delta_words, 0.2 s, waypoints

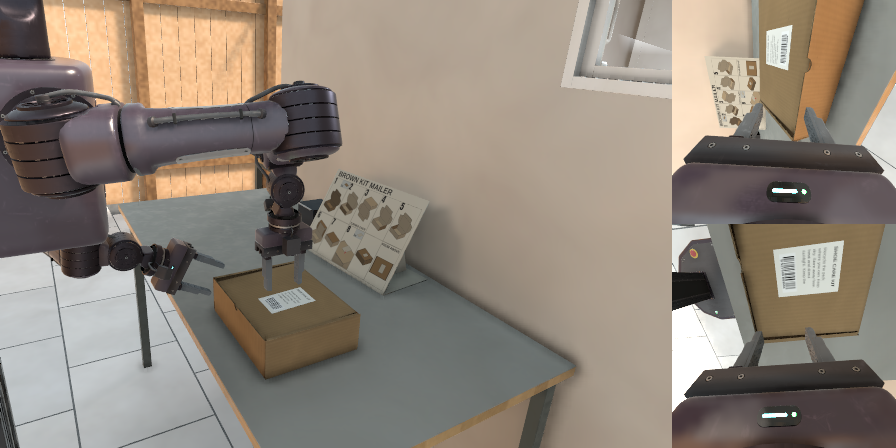R -85 472 914, 0 100 0, 85 -1 53, 60. L -257 514 994, 75 48 46, -40 88 -26, 60. Base. Camera 1461, 2 34 94, 100 -6 0

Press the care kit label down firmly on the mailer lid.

R right 15 up 12 near 26 tipaway 0 open 11 L left 16 up 22 away 31 tipaway 0 open 11 B500500500
